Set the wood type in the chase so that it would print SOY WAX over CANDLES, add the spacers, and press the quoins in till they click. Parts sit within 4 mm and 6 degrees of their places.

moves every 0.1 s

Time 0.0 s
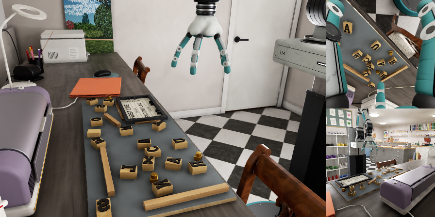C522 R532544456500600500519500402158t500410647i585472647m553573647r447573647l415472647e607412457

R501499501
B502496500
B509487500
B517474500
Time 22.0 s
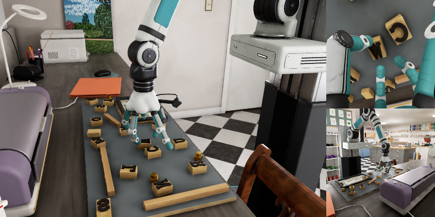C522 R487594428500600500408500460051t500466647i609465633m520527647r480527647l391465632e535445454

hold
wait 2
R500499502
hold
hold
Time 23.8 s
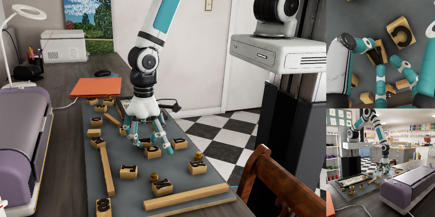C522 R487597429500600500409500459039t500472646i608465634m515521646r483524647l392464633e533447454

R501481501
R500479502500501500500i499501501l503501502
R498483507500507500500t500502499i497501502l502501502
R497489514500516500500
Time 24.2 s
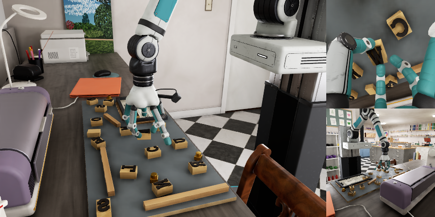C522 R486590430500600500406500466039t500472647i606466635m515520646r483524647l393465635e536442456

R495491524500527500500l502501501
R492490531500536500500l499500499
R490491536500542500500
R490493539500545500500l501500500
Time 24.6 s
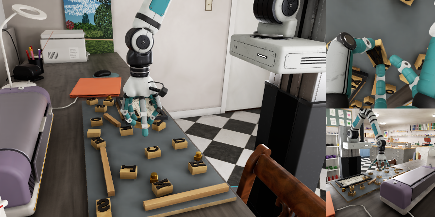C522 R483586444500600500402500521039t500471646i605466636m515520646r483524647l393466634e536439463

R490494540500547500500
R490495540500547500500
R490498540500547500500
R490500539500547500500
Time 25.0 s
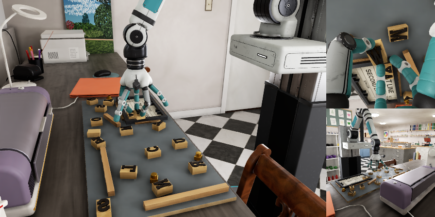C522 R478585461500600499440501580039t500471646i605466636m515520646r483524647l396466636e534438473

R490501539501547500500
R490502540501547500500
R490504540500547500500
R490505540500547500500
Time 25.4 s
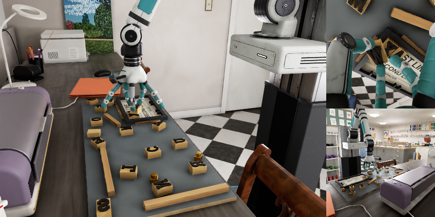C522 R473587478500600499507501600039t500471646i605466636m515520646r483524647l396466636e531440482

R490505540501547500500
R490506539501546500500
R492506535500542501500
R493505530500536501500
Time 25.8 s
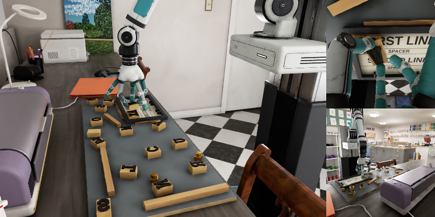C522 R469590494500600499566501575039t500471646i605466636m515520646r483524647l396466636e528443490

R495503522501527500500
R496501514501517500500
R499500507500508500500
hold
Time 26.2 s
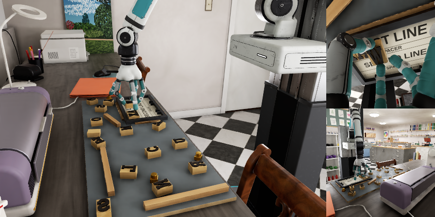C522 R468591499500600499581500558039t500471646i605466636m515520646r483524647l396466636e527445494

hold
R501499500501500501500
hold
R501499500500500500500
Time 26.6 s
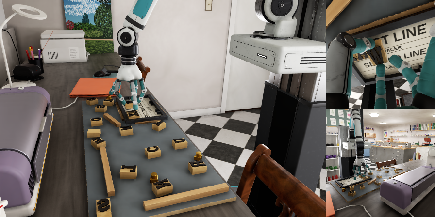C522 R468591499500600500581500558039t500471646i605466636m515520646r483524647l396466636e527445494

hold
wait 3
R501500500
R501500499
hold
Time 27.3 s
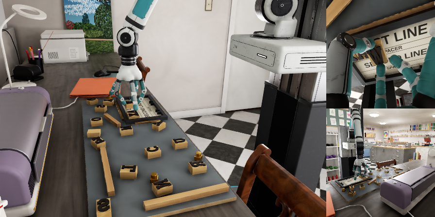C522 R468591498500600500581500558039t500471646i605466636m515520646r483524647l396466636e527445494

hold
hold
R501506500
R501513499
R501514499
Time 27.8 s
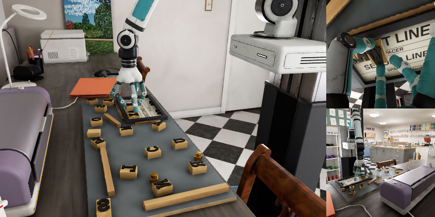C522 R468594498500600500581500558039t500471646i605466636m515520646r483524647l396466636e525447494

R501511499t500501500r501497499l499500500
R501507499r500499500l499500500
R500503498t500499500r500501500l501500500
Rm501501500l501500500
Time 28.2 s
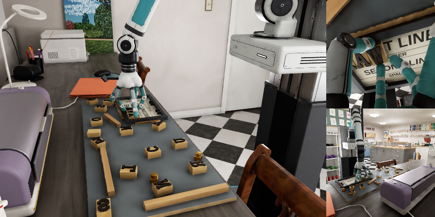C522 R468597497500600500581500558040t500471647i605466636m515520646r483524647l395466636e523449493

Rt500499500r499501500
Rt500499500m501502500r499501500
Rt500497500m502503500r498502500
Rr498502500
Ri504499497m503504501l496499497
